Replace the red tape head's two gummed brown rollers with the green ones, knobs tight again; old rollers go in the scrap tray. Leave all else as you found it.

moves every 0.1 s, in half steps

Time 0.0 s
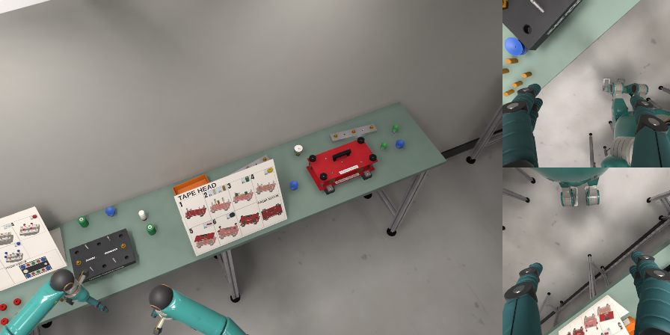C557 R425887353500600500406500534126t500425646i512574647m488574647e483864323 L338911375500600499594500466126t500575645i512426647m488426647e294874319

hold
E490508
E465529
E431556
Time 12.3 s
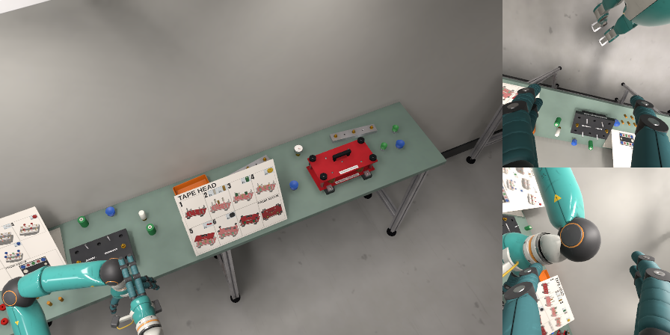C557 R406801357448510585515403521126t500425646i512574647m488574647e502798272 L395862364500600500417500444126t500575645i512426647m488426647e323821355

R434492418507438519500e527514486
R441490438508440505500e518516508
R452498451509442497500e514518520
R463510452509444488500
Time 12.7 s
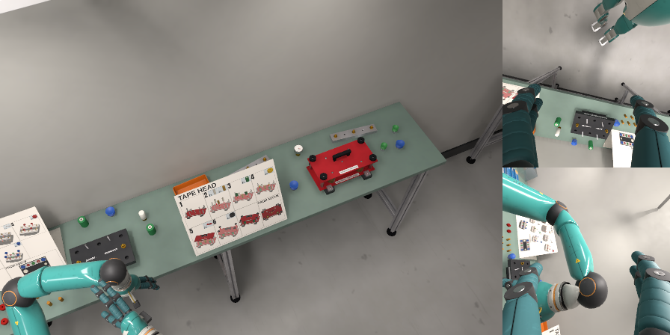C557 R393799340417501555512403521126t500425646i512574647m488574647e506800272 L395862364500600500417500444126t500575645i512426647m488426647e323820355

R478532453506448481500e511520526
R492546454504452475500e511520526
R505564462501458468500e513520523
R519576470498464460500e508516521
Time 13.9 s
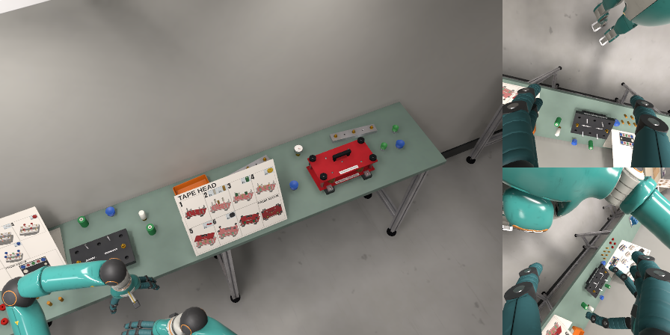C557 R418848329437578499424438520126t500425646i512574647m488574647e513812284 L395862364500600500417500444126t500575645i512426647m488426647e323820355

R591556522495510453500e503508509
R589550523496512455500e505510509
R585540522496512459500e505510509
R580532520497512463500e503510509 Le499496496
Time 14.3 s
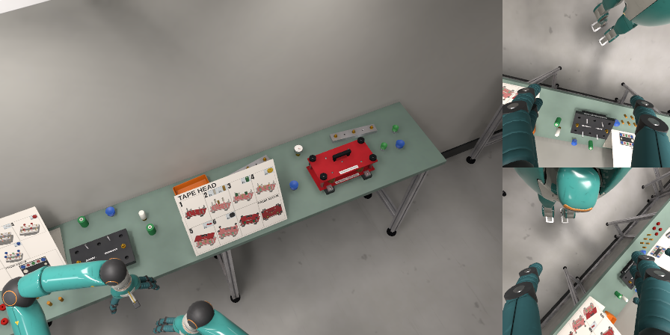C557 R438860334465594500410467528126t500425646i512574647m488574647e514815286 L395862364500600500417500444126t500575645i512426647m488426647e324821355

R575524517498514465500e504508505
R567518514499514468500e500506506
R558516513499512473500e502510510
R549510512498510477500e499506509
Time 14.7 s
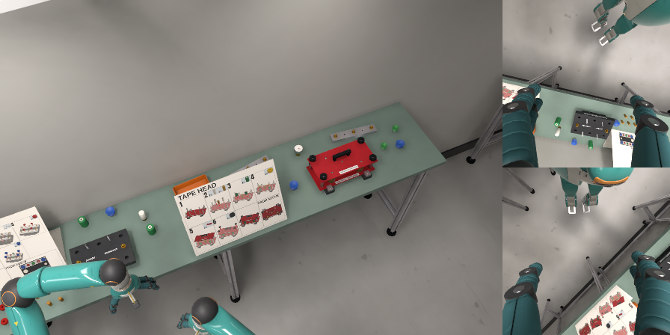C557 R454864337488599501408488538126t500425646i512574647m488574647e515817287 L395862363500600500417500444126t500575645i512426647m488426647e323820354

R541508508498510482500e498504507
R532504505499508485500e501502502
R522502503500506489500e500500500
R513502502500504494500e501502502
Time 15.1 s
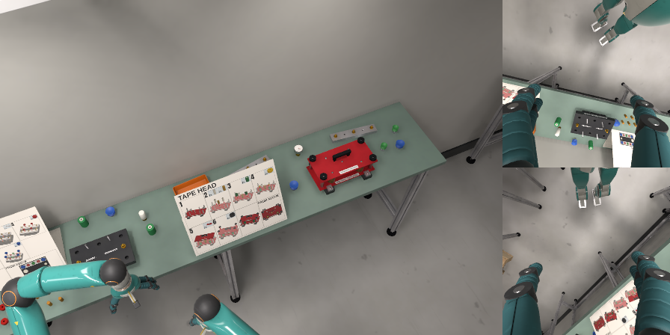C557 R461866339499600500410499543126t500425646i512574647m488574647e515818288 L395862364500600500417500444126t500575645i512426647m488426647e323820354

R505500502
hold
hold
hold
hold
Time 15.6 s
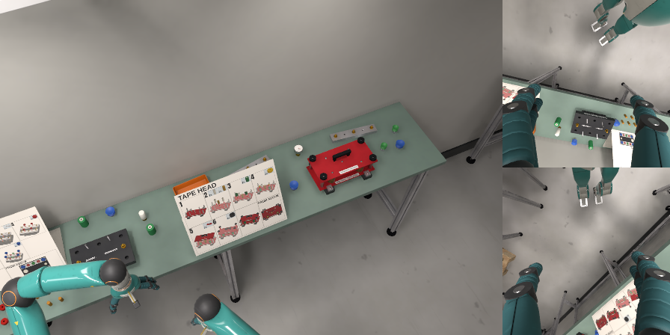C557 R462866339500600500410500544126t500425646i512574647m488574647e515818288 L395862364500600500417500444126t500575645i512426647m488426647e323820354

hold
B501498501
B503496502
R502500499 B504495502
B505493503
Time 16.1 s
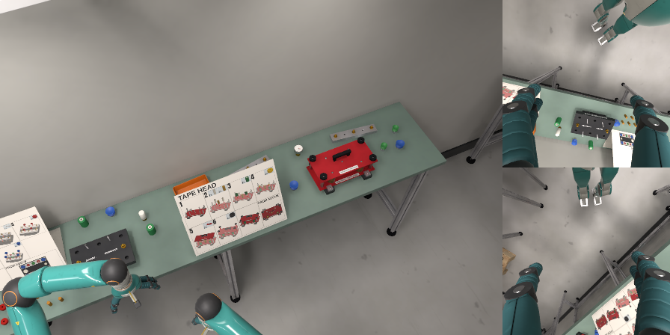C557 R463866340500600500410500544126t500425646i512574647m488574647e517818289 L397862364500600500417500444126t500575645i512426647m488426647e325820355

B506491504
B507490505
B509489505
B510487506
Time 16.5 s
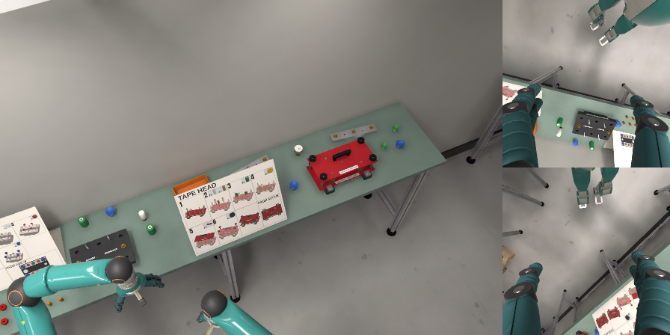C557 R467865342500600500409500542126t500425646i512574647m488574647e521818292 L400862365500600500418500443126t500575645i512426647m488426647e328820355

B511485507
B512484507
B513483508
B514481509
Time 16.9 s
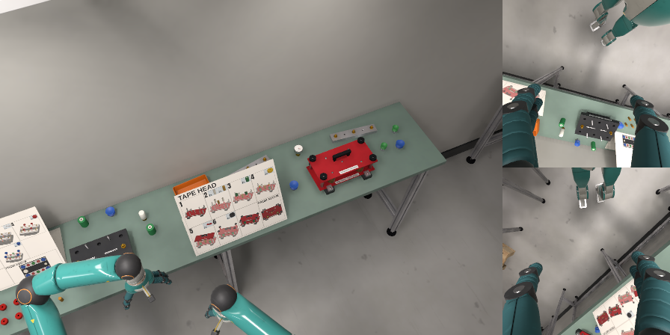C557 R473866345500600500409500541126t500425646i512574647m488574647e529818297 L405862367500600500419500441126t500575645i512426647m488426647e334820356

B515479509
B516478510
B517477511
B518476511
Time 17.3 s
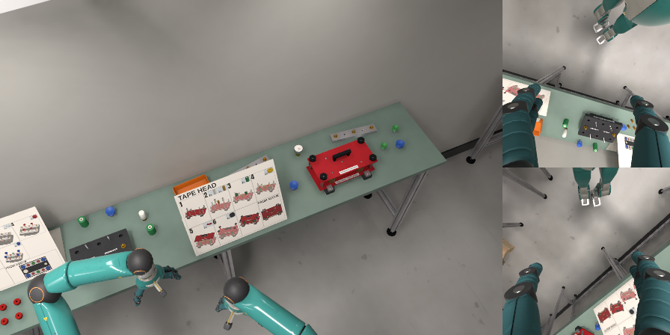C557 R481866351500600500407500538126t500425646i512574647m488574647e539818304 L413862371500600500421500439126t500575645i512426647m488426647e343820357

B519475512
B520473512
B521472513
B521471513
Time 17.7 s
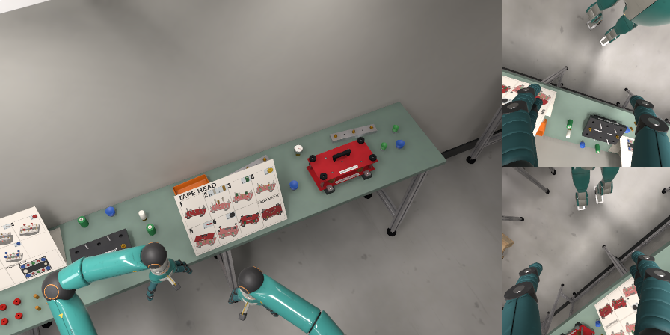C557 R493866359500600500406500534126t500425646i512574647m488574647e551818313 L424862376500600500423500436126t500575645i512426647m488426647e353820359

B522470514
B523468515
B525467515
B525467515
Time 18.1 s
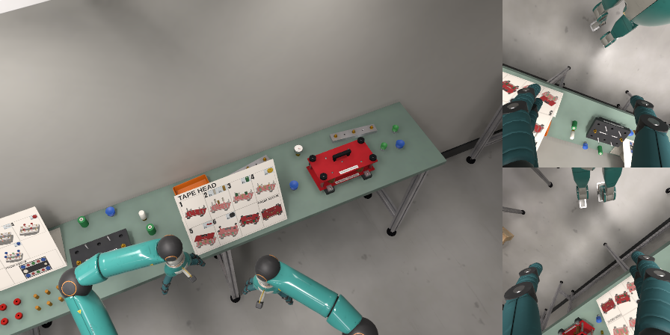C557 R504865367500600500405500530126t500425646i512574647m488574647e565818325 L435862382500600500426500432126t500575645i512426647m488426647e365820362

B526466516
B526465517
B527464517
B527463517
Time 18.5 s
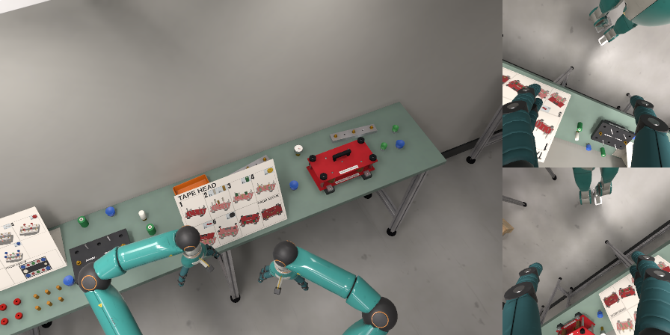C557 R517866378500600500403500525126t500425646i512574647m488574647e579818338 L447862389500600500430500429126t500575645i512426647m488426647e378820366

B528462517
B529462517
B529462518
B529461518
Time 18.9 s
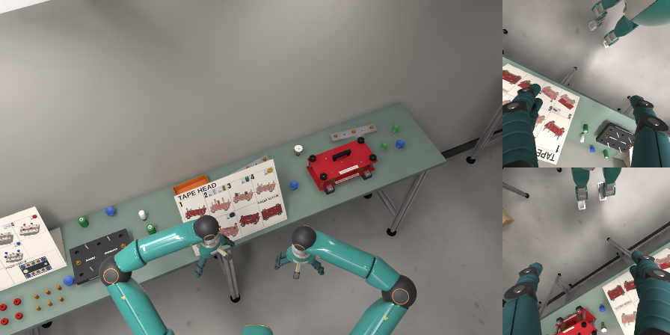C557 R531866390500600500402500520126t500425646i512574647m488574647e595818354 L460862397500600500434500425126t500575645i512426647m488426647e392820371

B530461518
B530460518
B530460519
B530459519
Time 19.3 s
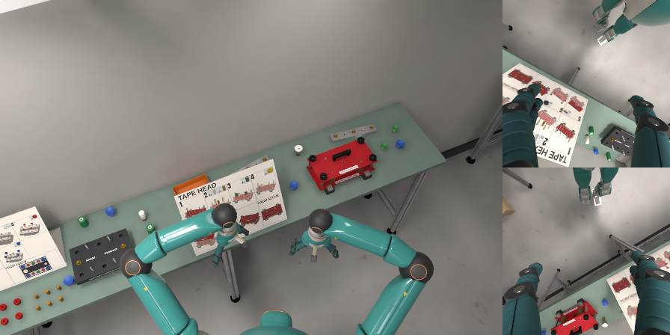C557 R542866402500600500401500515126t500425646i512574647m488574647e610818371 L471862406500600500437500422126t500575645i512426647m488426647e407820376

B531459519
B531459519
B531459519
B531459519
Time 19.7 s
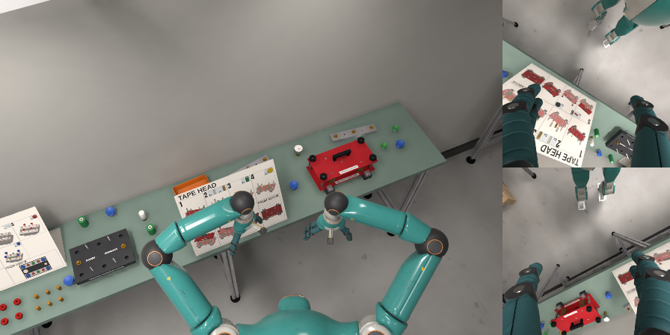C557 R557866418500600500400500509126t500425646i512574647m488574647e625818390 L486862418500600500442500418126t500575645i512426647m488426647e422820383

B531459519
B531459519
B530459519
B530460519
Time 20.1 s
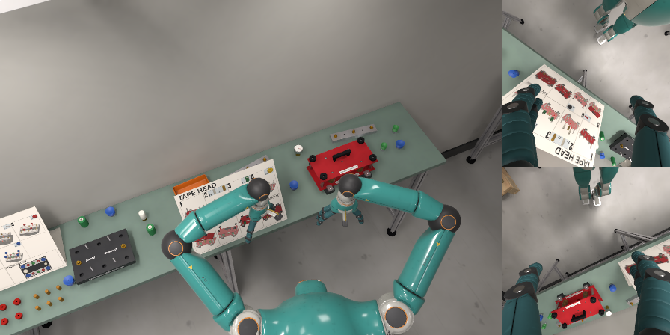C557 R569866434500600500400500503126t500425646i512574647m488574647e638818409 L498862429500600500447500415126t500575645i512426647m488426647e436820391

B530460519
B530460518
B530461518
B530461518
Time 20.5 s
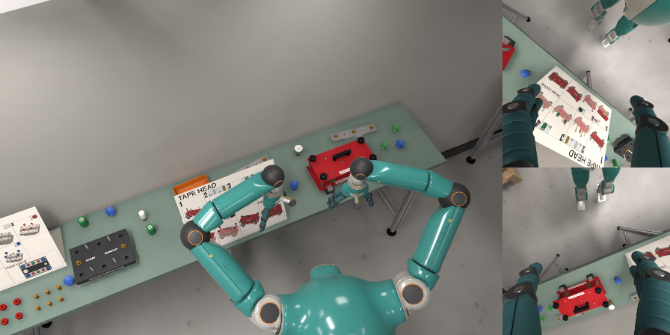C557 R580866449500600500400500498126t500425646i512574647m488574647e650818428 L509862441500600500452500412126t500575645i512426647m488426647e449820399

B529461518
B528462517
B528463517
B527464517
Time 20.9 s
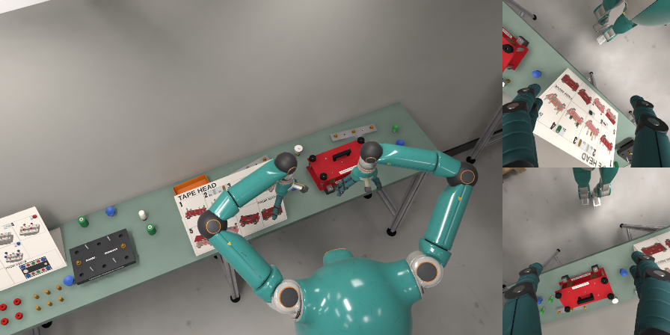C557 R589866465500600500400500492126t500425646i512574647m488574647e661818448 L519862452500600500457500410126t500575645i512426647m488426647e462820408

B527464517
B526465516
B526466516
B525467515
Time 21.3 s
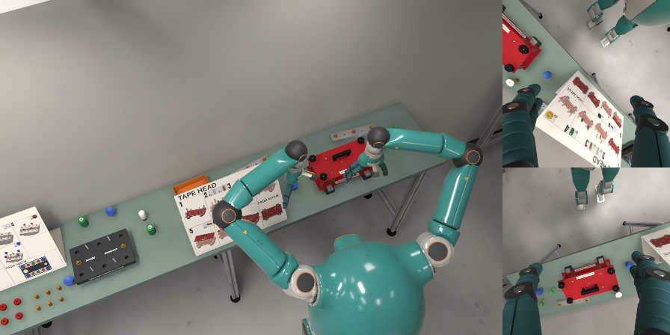C557 R597866480500600500401500487126t500425646i512574647m488574647e669818466 L528862464500600500461500408126t500575645i512426647m488426647e473820416

B524468515
B523469515
B522469514
B522470513
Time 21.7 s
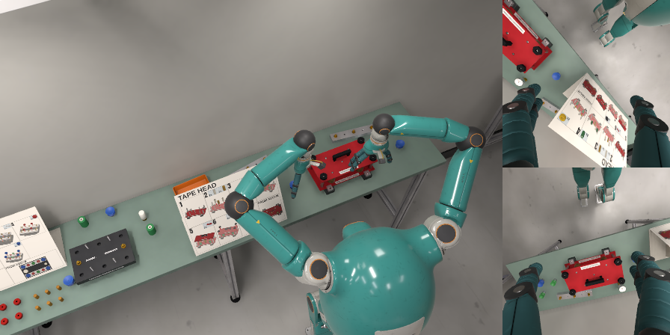C557 R603866493500600500401500483126t500425646i512574647m488574647e676818483 L535862474500600500465500406126t500575645i512426647m488426647e482820424

B521472513
B520474513
B519475512
B518476511
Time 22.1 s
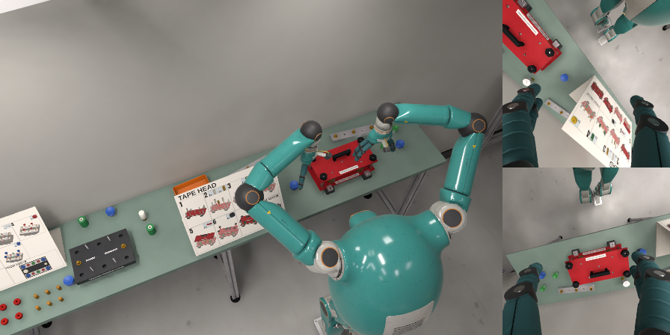C557 R608866505500600500402500479126t500425646i512574647m488574647e682818497 L541862483500600500469500405126t500575645i512426647m488426647e490820432

B517477510
B516478510
B515479509
B514481509
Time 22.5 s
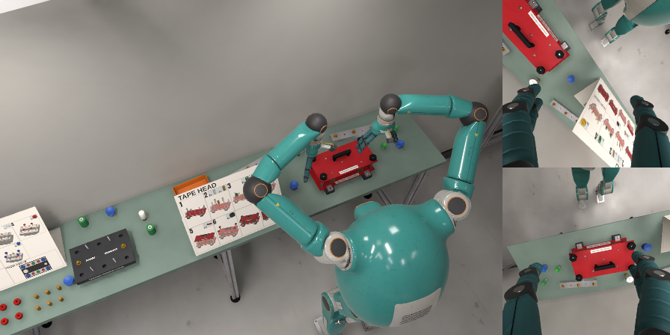C557 R613866515500600500403500476126t500425646i512574647m488574647e686818509 L546862491500600500472500404126t500575645i512426647m488426647e496820438

B513483508
B511484507
B510485507
B509487506
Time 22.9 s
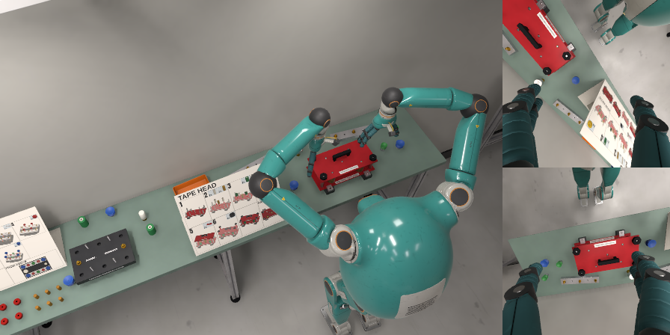C557 R615866521500600499403500474126t500425646i512574647m488574647e689818518 L548862496500600500474500404126t500575645i512426647m488426647e500820442

B509489505
B508490504
B506492504
B504494503
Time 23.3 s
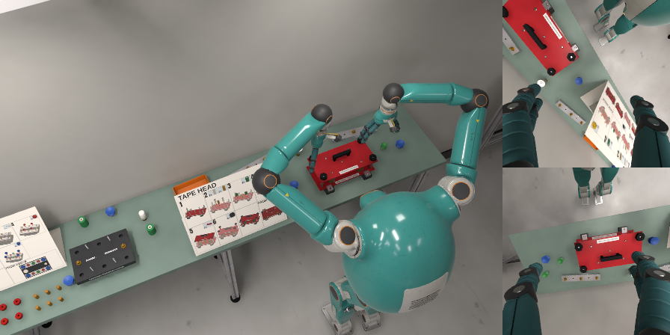C557 R617866527500600499404500473126t500425646i512574647m488574647e690818523 L551862501500600500475500403126t500575645i512426647m488426647e503820445

B503495502
B503496502
hold
hold
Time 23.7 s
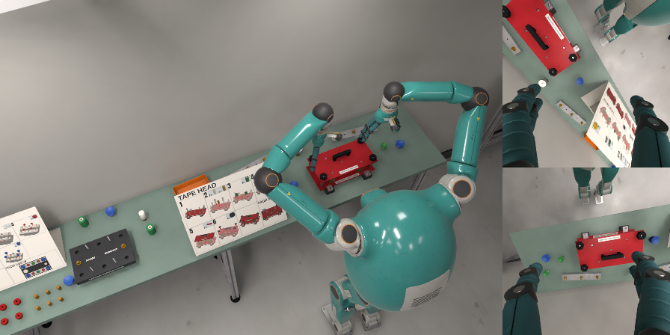C557 R617866528500600500404500472126t500425646i512574647m488574647e691818526 L551862502500600500476500403126t500575645i512426647m488426647e504820446

hold
hold
hold
hold
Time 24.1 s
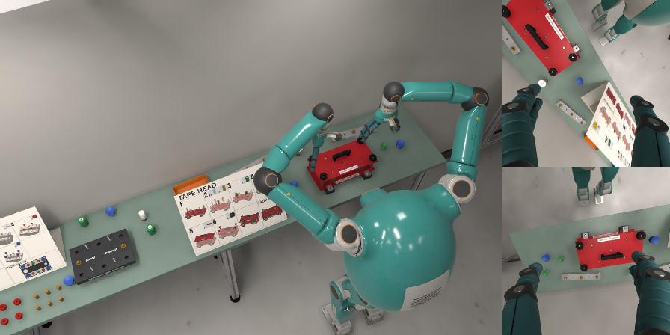C557 R617866528500600500404500472126t500425646i512574647m488574647e691818525 L551862501500600500476500403126t500575645i512426647m488426647e504820446

hold
hold
hold
R509510515t500508500i500492500m500492500 L520506515500508500500t500492500i500509500m500509500
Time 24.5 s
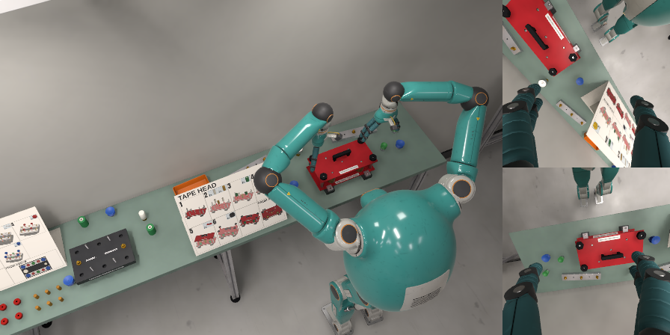C557 R617866528500600500404500472126t500425646i512574647m488574647e691818525 L551862502500600500475500403126t500575646i512426647m488426647e504820446

R518524531500498500500t500512500i500488500m500488500 L540516529500516500500t500488500i500512500m500512500
R522546535500496500500t500511500i500489500m500489500 L552540536500522500500t500489500i500511500m500511500
R518564529500496500500t500509499i500490499m500490499 L550564536500526500500t500491499i500511499m500511499
R511580520500496500500t500507500i500489500m500489500 L539588527500530500500t500493500i500511500m500511500e512526544
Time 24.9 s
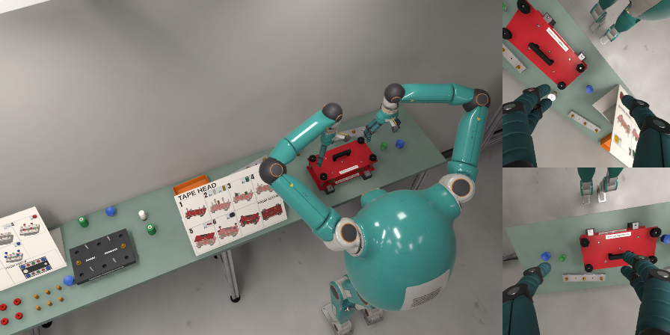C557 R621877535500600499405500470102t500439646i512558647m488558647e695823528 L562873509500600500459500409101t500561646i512442647m488442647e508823457

R507590514502494501500t500506500i500489500m500489500 L527600519500532500500t500494500i500511500m500511500
R505594509502494501500t500506500i500488500m500488500 L516606513500532500500t500494500i500512500m500512500
R502592505500496500500t500507500i500489500m500489500 L511610509500532500500t500493500i500512500m500512500
R501582503500496500500t500507500i500489500m500489500 L506600507500530500500t500492500i500512500m500512500e492544520
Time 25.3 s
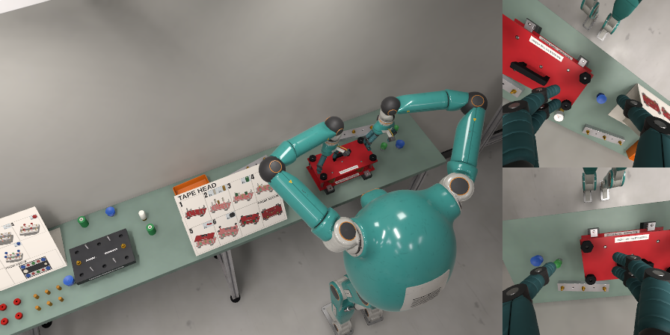C557 R622897536500600500406500466081t500447646i512545647m488545647e696831531 L566896511500600499438499421080t500553646i512456647m488456647e508832464

R500570500500496500500t500508500i500488500m500488500 L501588503500526500500t500492500i500512500m500512500
R500556500t500508500i500495500m500495500 L500568500503518499500t500491500i500505500m500505500
R500544500t500509500i500495500m500495500 L500552500501510498500t500491500i500505500m500505500
R500524500t500509500i500497500m500497500 L500528500500504500500t500491500
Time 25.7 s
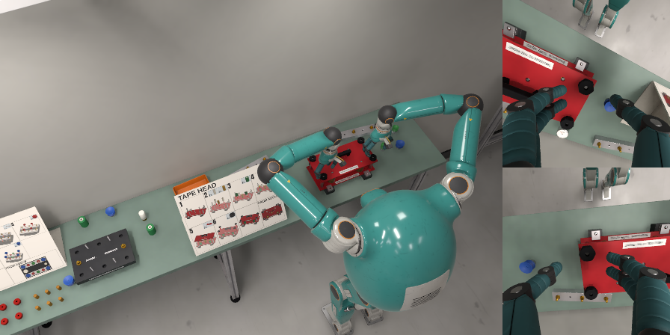C557 R622908536500600500406500465063t500457646i512537647m488537647e696836534 L566909511500600500429500429061t500543646i512464647m488464647e507840467

Rt500509500 L500510500t500495500i500501500m500501500
Rt500510498i500490498m500490498 Lt500489498i500510498m500510498
Rt500502500i500499500m500499500 Lt500497500i500501500m500501500
R500504500t500509499i500493499m500493499 L498504499t500492499i500507499m500507499
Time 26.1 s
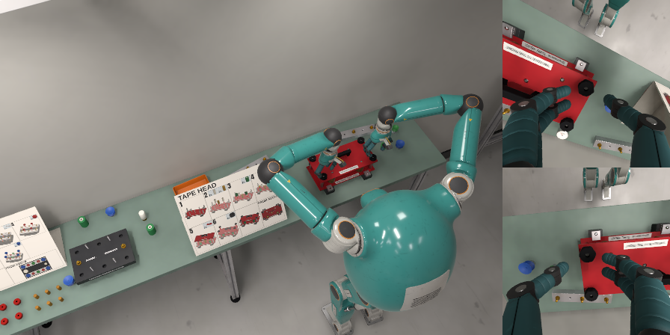C557 R622908536500600500406500465048t500466645i512531646m488531646e696837534 L566910511500600500429500429047t500534645i512470646m488470646e507840467

R500526500t500503501i500498501m500498501 L498526499t500498501i500502501m500502501
R499550497t500505500i500496500m500496500e493514508 L498548499t500496500i500504500m500504500
R499554497500498500500t500504500i500496500m500496500 L498552499t500496501i500504501m500504501
R498540499t500505500i500495500m500495500 L500540500t500495500i500505500m500505500
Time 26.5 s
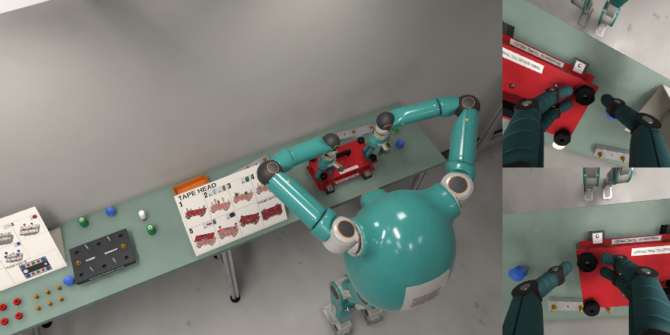C557 R622918536500600500407500464038t500471645i512527646m488527646e694839535 L565919511500600500430500429039t500530646i512473647m488473647e506844468

R500522500t500505500 L500520500t500495500i500505500m500505500
Rt500505500i500496500m500496500 Lt500495500i500505500m500505500
Rt500505500i500496500m500496500 L500500500t500495500i500505500m500505500
Rt500505500i500496500m500496500 Lt500495500i500505500m500505500
